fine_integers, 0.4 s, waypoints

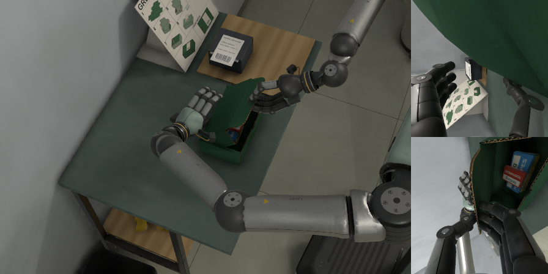R 531 -10 1006, 75 50 -43, -47 -5 -88, 0, tips 0 -10 144, 23 7 146, 0 6 145, -23 3 146. L 666 25 920, -8 -92 -38, 5 38 -92, 90, tips 0 55 145, 23 -53 147, 0 -52 147, -23 -53 147. Base. Camera 140 826 2371, 29 -42 -86, -87 -49 -5
53068,-992,100593,-16889,11569,-4843,0,0,-999,14377,2303,745,14582,0,552,14523,-2303,332,14592,66641,2480,91975,-1386,-25806,17232,8965,0,5487,14502,2303,-5269,14669,0,-5248,14658,-2303,-5250,14657,0,0,0

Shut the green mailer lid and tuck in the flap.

52918,-1100,98429,-15935,10216,-6142,0,0,1245,13076,2303,-482,14025,0,-497,13987,-2303,-896,13928,66558,2390,91925,-1363,-25748,17225,8957,0,5465,14507,2303,-5300,14666,0,-5280,14656,-2303,-5283,14654,-1,6,3
